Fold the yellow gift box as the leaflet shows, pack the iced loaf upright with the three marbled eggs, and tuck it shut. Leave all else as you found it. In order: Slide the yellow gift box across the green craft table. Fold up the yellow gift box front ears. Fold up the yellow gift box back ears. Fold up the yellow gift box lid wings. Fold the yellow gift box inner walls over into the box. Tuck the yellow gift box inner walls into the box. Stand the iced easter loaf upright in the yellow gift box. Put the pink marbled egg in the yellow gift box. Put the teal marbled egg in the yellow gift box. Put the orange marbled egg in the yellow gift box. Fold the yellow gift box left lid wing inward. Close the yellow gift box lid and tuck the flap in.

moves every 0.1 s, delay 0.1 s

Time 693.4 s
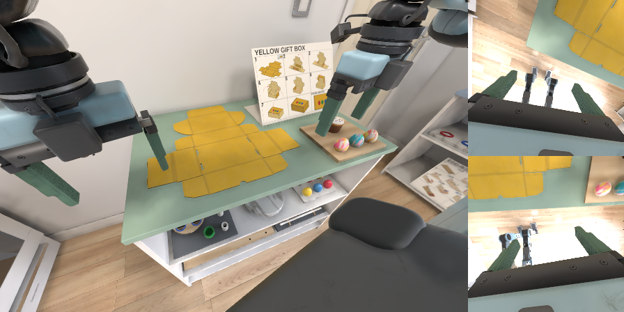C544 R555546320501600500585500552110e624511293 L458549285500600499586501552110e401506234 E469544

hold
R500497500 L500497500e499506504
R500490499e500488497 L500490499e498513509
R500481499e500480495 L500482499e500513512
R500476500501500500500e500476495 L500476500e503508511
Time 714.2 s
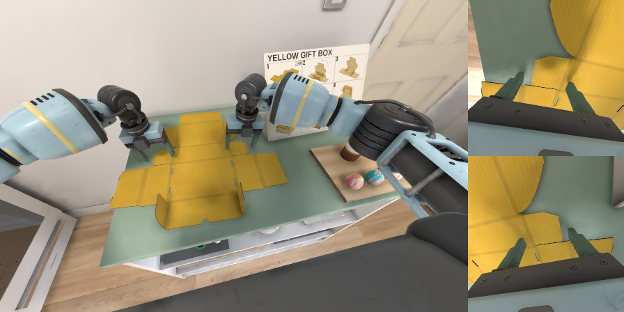C550 R504610351491600498598509517084e575554309 L435610339509600501598491516084e394549270 E488550

R500508500 L500507500
hold
R500504500500500500500
hold
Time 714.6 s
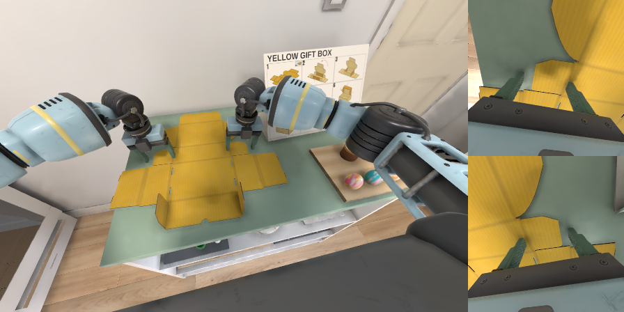C550 R504611351492600499598508517084e574554310 L435611339508600502598492516084e394549270 E488550

R499504500
R495502499 L504503501
R490501498 L508502501
R488501497 L511501502
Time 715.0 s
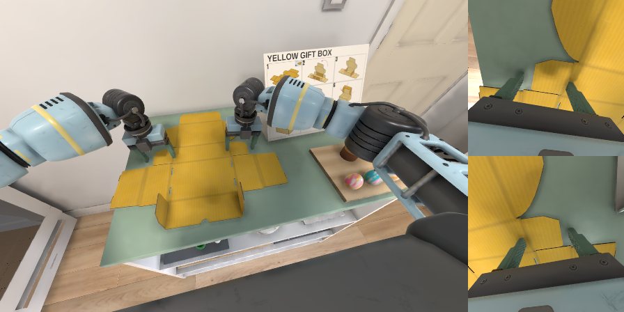C550 R503611351492600499598508517085e573554310 L435611339507600502598492516085e394549270 E488550

R490501498 L511501502
R492501498 L510501502
R492500499 L508501501
R494499499 L506500501500500499500
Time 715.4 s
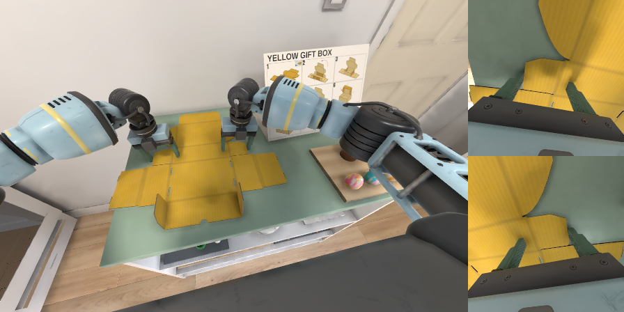C550 R500611350493600499598507516086e570554310 L438611340507600502598493517085e396549272 E488550

R495497499 L506498501
R495493498 L506494501
R494489498 L506489500
R493486498 L508485500
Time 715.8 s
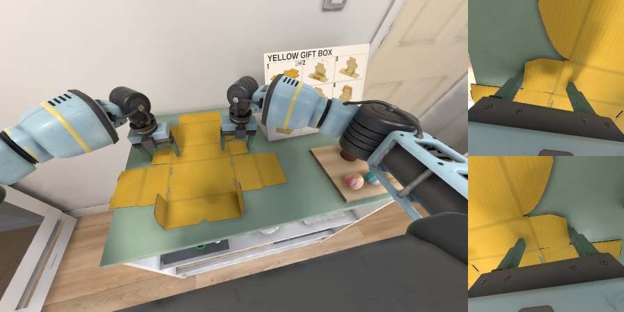C550 R500609350493600499598507516086e570553310 L438609340507600501598493517086e396548272 E488550

R491484498 L510484501
R487481497499500504500 L513482502501500496500
R485481497499500507491 L516481502501500493491
R484482497499500510500 L517482502501501490500
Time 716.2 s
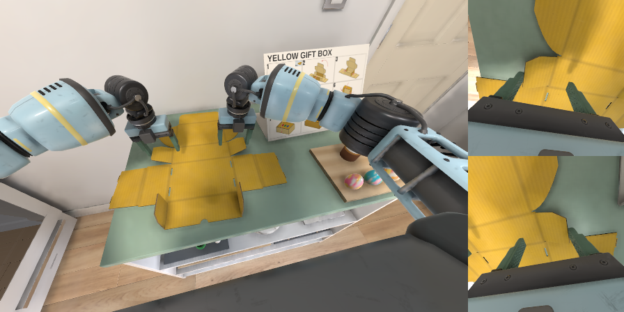C550 R497601350490599498598510516085e569550311 L441601340510599502598490517086e397545272 E488550

R483485497498500513482 L517486502502501487482
R482491497497500514500 L519492503502500485500
R482497497497500514491 L519499503502500485490
R483502497497500514500 L518504503502500485500
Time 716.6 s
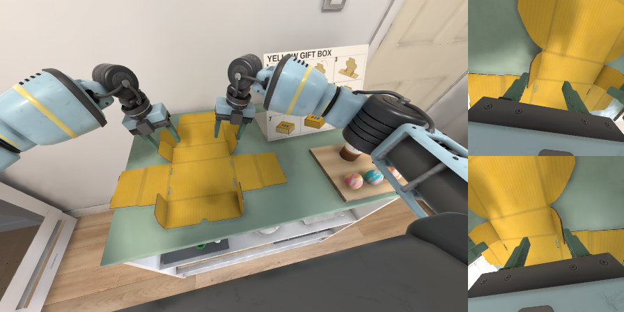C550 R491594349473596496595527516059e571550311 L448594342527596505595473516058e395545272 E488550

R484507498497500514491 L517509503502501486491
R486512498497500514500 L515514503502500486500
R488515499498500513495 L512518502502500486496
R490519499497501512500 L509522502501500487500
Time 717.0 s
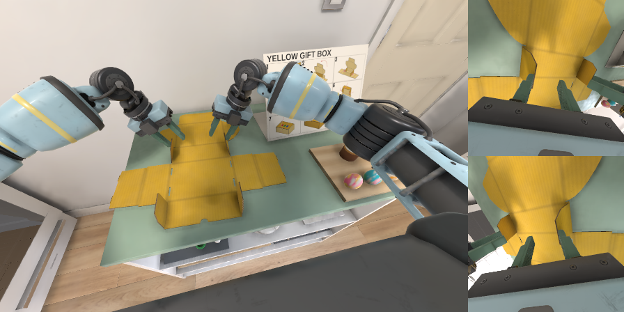C550 R485596348455589493588546515044e574557310 L454596342545589508588454515045e393552270 E488550

R488514499498501513500 L511513504502500487500
R490510498499500513500 L510510502503500487500e497514495
R491511498498500513500 L509512501503500488500e497516494
R493513500498500513500 L507514501502500488500e499520493
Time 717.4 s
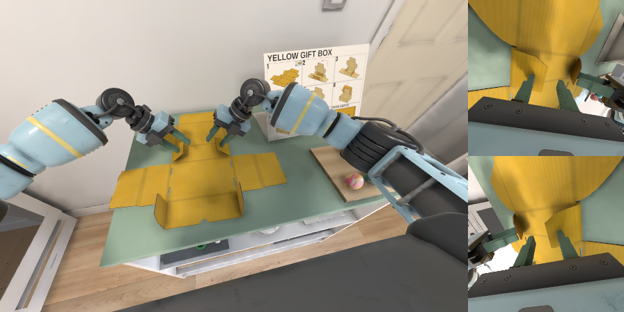C550 R480601347438578490577563513044e576565307 L458602343561578510577438513044e392559267 E488550

R495514501499500511500 L506514501502500489500
R498510500499500506500 L503509500501500493500
hold
R499501500500500501500
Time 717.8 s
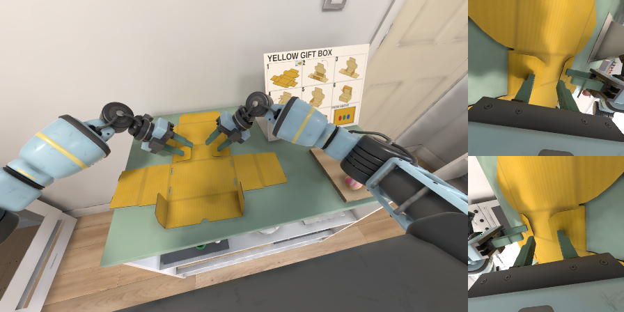C550 R479605347431571488570570512044e578571305 L460605343570571512570429512044e392564265 E488550

hold
hold
R506487501501500487504 L493490499497500513504
R515475506504500475500 L484477500496499525505
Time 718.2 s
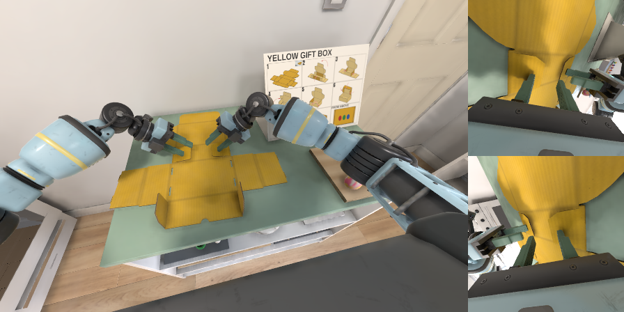C550 R480603346436576489575565512048e577567306 L459603343564576510575435513047e392561266 E488550

R520475521508502474500 L474475513499497527500
R522489536511504478507 L468487527503496525506
R521500549512506482500 L465499540506494521500
R519509554513508485522 L464508544507492518522
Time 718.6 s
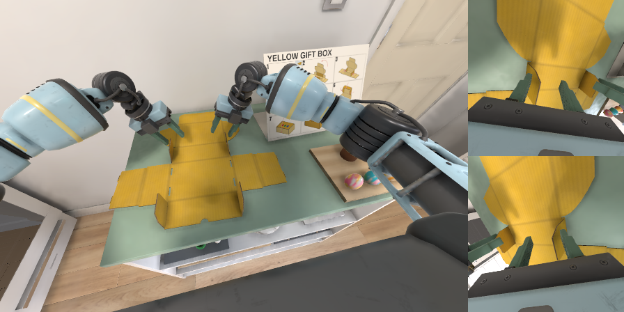C550 R489597361465593505593534515055e569552310 L446597354531594516593466516055e398548273 E488550

R519517551512510486500 L464516542507490517500
R519521546511511487515 L467520538506489516515
R514523533508508491500 L476523526504491512500
R508523519505505494500 L486523515503495507500
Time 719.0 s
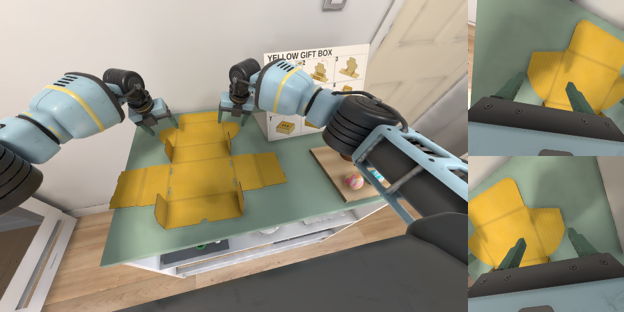C550 R496605380484596523599515505084e557551310 L432605369507596527595485528084e411547279 E488550

R504520509 L493519507502498503500
R500513502 L498513502
R500507500501500500500 L500508500
hold
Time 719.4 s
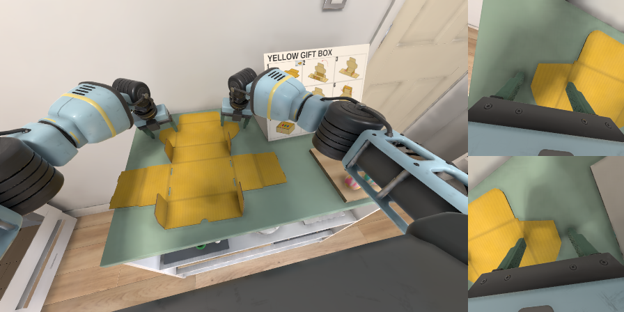C550 R497610383488596526599512504084e555553310 L430610371503596529595488529084e414550280 E488550

hold
R494503499 L504503500
R489502498 L507502501
R486502497 L510501501500500499500
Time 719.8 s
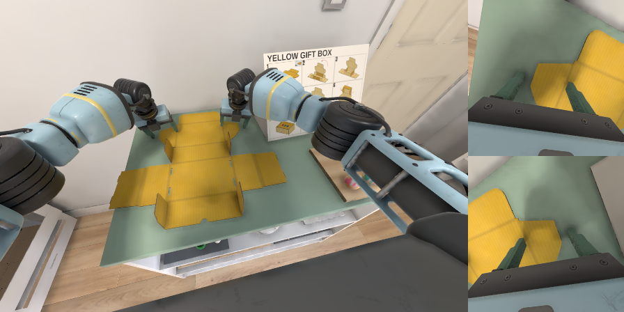C550 R496610383488596526599511503084e553552310 L431610371503596528595489530084e415550280 E488550

R488502498 L511501501
R490502498 L509501501
R492502498 L506501502
R493500498 L505500501
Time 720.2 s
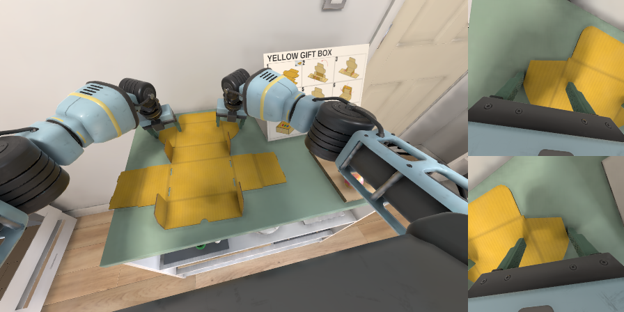C550 R493610382489596526599511503085e550552309 L434610372502596528595489530085e416550281 E488550

R493498498 L505498501
R493494498 L505493501
R493490498 L506489501
R492486497 L508485501
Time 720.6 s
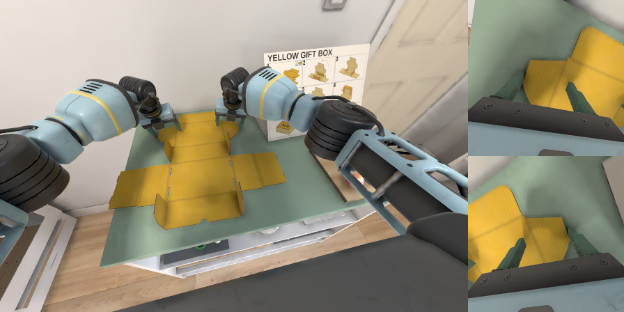C550 R493608382489596526599510503085e550551309 L434608372502596528595489530085e416549281 E488550

R490483497 L509483501
R486480497499499504500 L513481502501500496500
R483480496499499507491 L516480503501500493492
R482481496498499510500 L518481503502500490500
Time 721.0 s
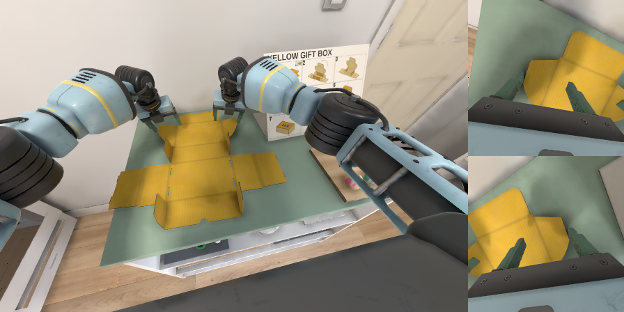C550 R490600382486596526599513503080e549547310 L436600372505596529594486530079e416545281 E488550

R480485496498499514487 L520485503502501487489
R481491496497500515500 L519492503502501486500
R480497496497500514491 L520498503502500485490
R481502496497500514500 L519503503502500485500
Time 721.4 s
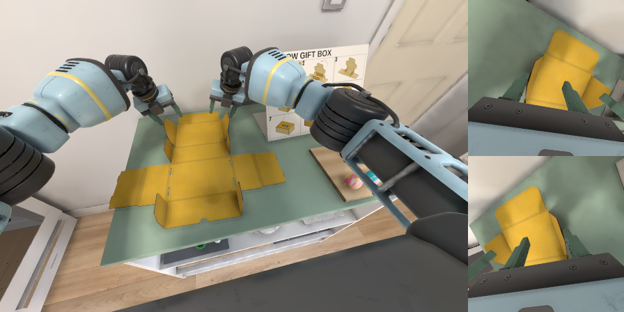C550 R483593381469592523595531503059e552547311 L443593373521592532590469529059e413544281 E488550

R482507497497500514490 L517508503502500486491
R485512497497500514500 L515513503502500486500
R487515498497500514496 L513517503502500486495
R489520499496500513500 L510521502501500487500
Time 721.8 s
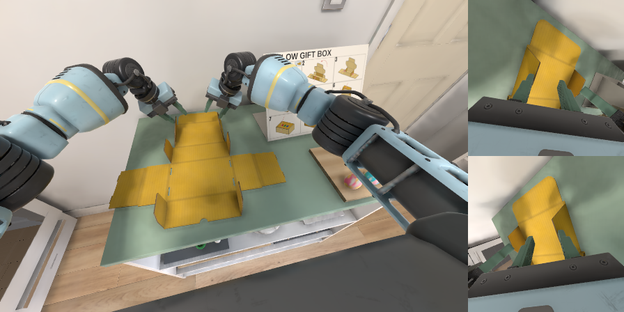C550 R477594379452585520587549502044e555552311 L450595374539585535583451528044e411549280 E488550

R488516500497500513500 L511515503502500487500
R489511498498500513500 L511511502503500487500
R490512497499500513500 L510513501503500487500
R492515499498500512500 L508515502502500488500
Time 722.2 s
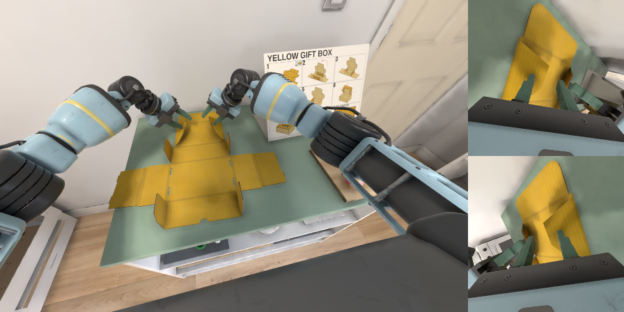C550 R472600378436575517576565500044e557560309 L455600375554575538572435526044e411557278 E488550

R495516500498500511500 L505516502502500489500
R498511500499501507500 L503511501501500493500
L501504500
hold
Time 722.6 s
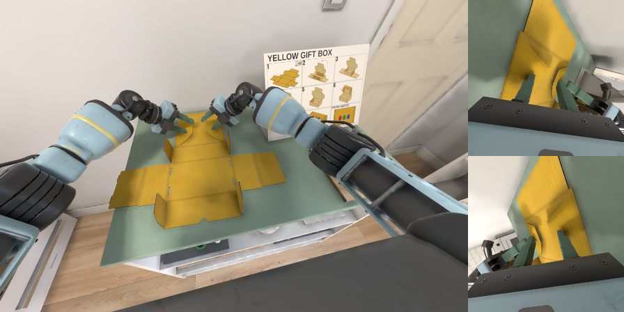C550 R471604378428568516569573498044e557565307 L456604375562568539564427525044e412562277 E488550

hold
R504492501502500493500 L492488499499499513505
R508482502504501485506 L484474496497499526513
R512478503505501482500 L482471483493503528500
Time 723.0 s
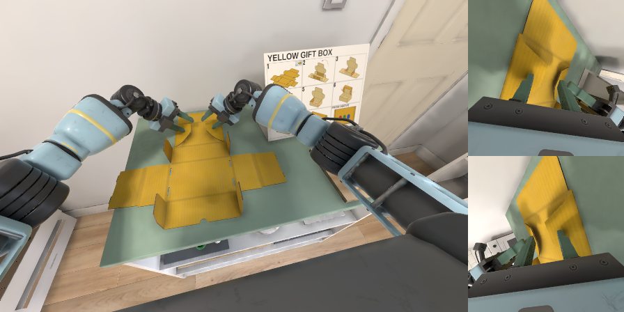C550 R472601378437575519576565500050e558561308 L453599374548579538576441527057e409554277 E488550

R513483502505501482500 L489478467487509525500
R513492502506500483500 L496486455483512521500
R513500501507498483500 L502491447481514518503
R512506500508497483500 L507500444485511514500e487486494
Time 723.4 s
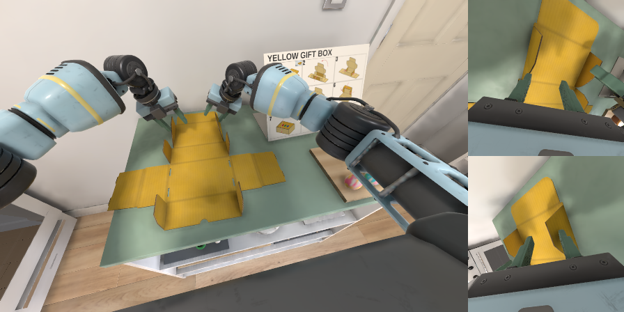C550 R479597379458587527591542505050e557552310 L450592356522597513595476521060e407543278 E488550

R511509500509497483493 L511507444490507511500
R511511500509498484500 L512514446494503509500
R511513500509497484492 L514517448496501507500
R512514500509497484500 L515519449497500506500
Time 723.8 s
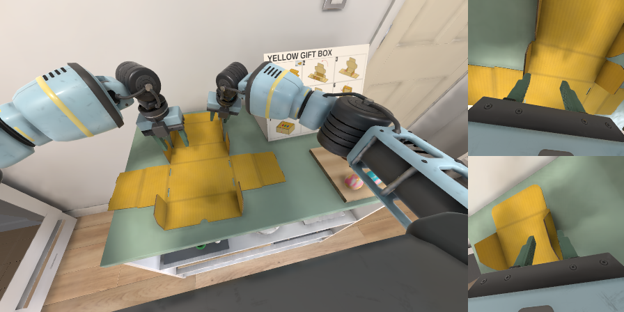C550 R484601379479590538598517513037e557550310 L455597332508600502598492517060e399542273 E488550

R510516500508498486492 L514520450498500506500
R507516500505499491500 L511524460498500505500
R504515500503499495495 L508527473499500503500
R502512500 L505525486
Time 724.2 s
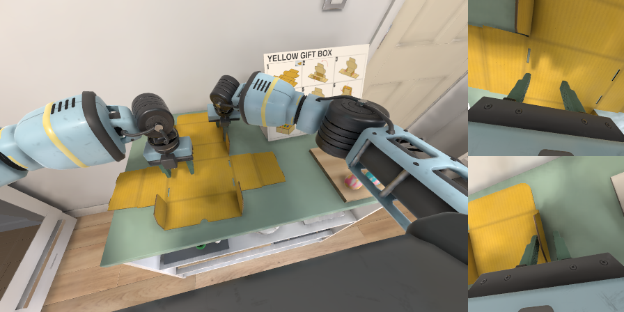C550 R487608379492588546599501517024e555552310 L460607315500600501598500517060e395546271 E488550

R500509500500500499492 L502519496
L500513500
R500502500500500500484 L500510500
L500512500
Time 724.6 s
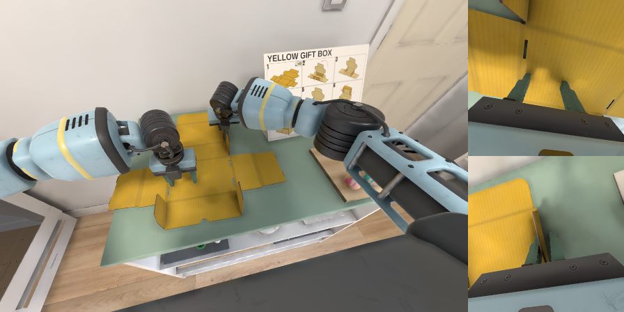C550 R486610379492588546598500517003e555553310 L460612315500600501599500517059e396548272 E488550

L499514500
L499514500499500500500
hold
hold
R502488502508501501500
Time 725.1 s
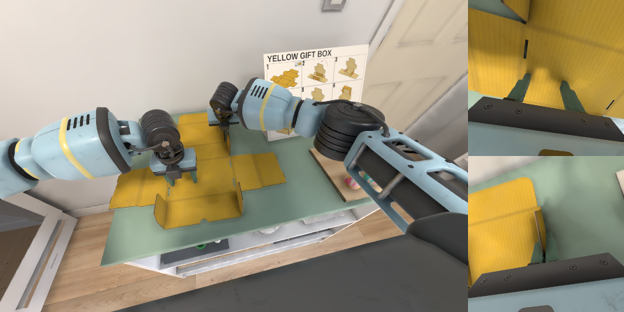C550 R486610379491588546598500518002e555553311 L460612315500600500599500517059e396549272 E488550

R502473501517501502500
R504461496523501503500
R505454490527501504500
R506452482529501504500
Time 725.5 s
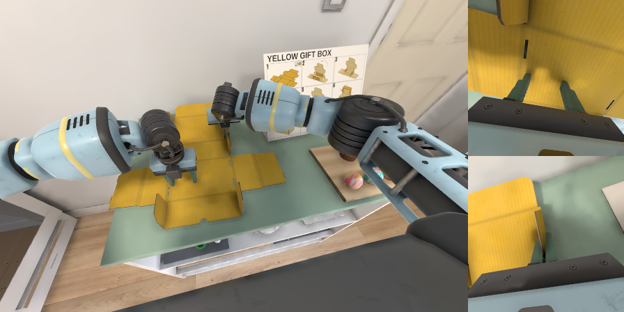C550 R487598377488572569598500517002e567548311 L460612315500600500599500517060e396548272 E488550

R506453477529501505500
R504468485518500504500
R502487498504500501500
R500505512488501498500
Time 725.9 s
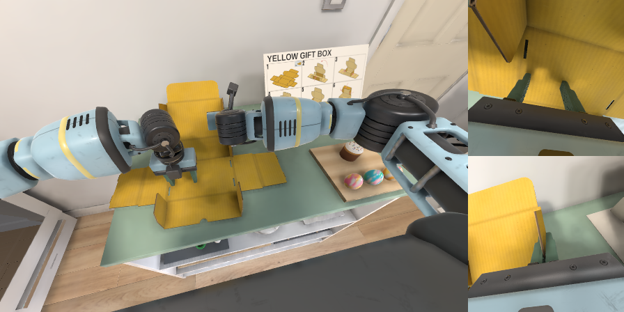C550 R488584368484544588598500518002e573547311 L460612315501600501599499516060e395548272 E488550

R498518521476501496500
R497524522471501495500
R498526519471501496500
R499524514474501496500
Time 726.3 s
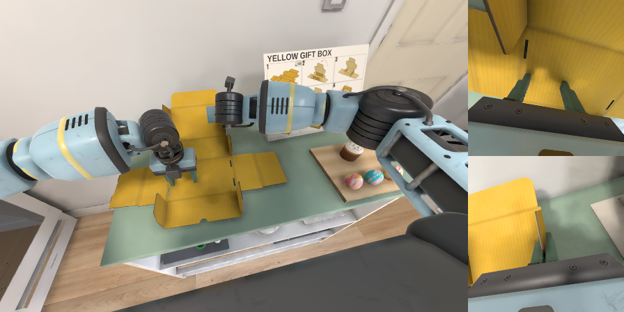C550 R487594375488572568598499518002e565546312 L460612315501600501599499517060e395549271 E488550

R500521509477501496500
R500519506478501496500
R500517504480501497500
R500508499485501498500
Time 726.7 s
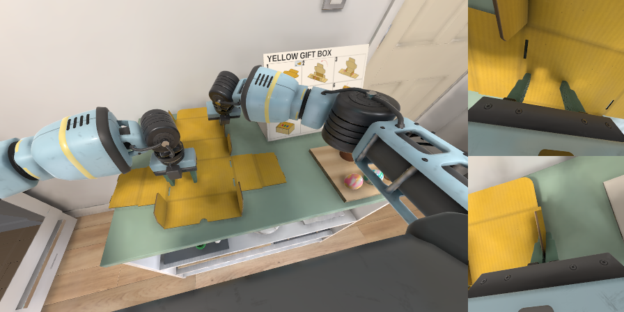C550 R487604378493591540598500518002e552548311 L460612315500600501599500517060e396548272 E488550

R501499494490501498500
R502495489491500498500
R501494486490500498500
R500494483489500498500 L498514499
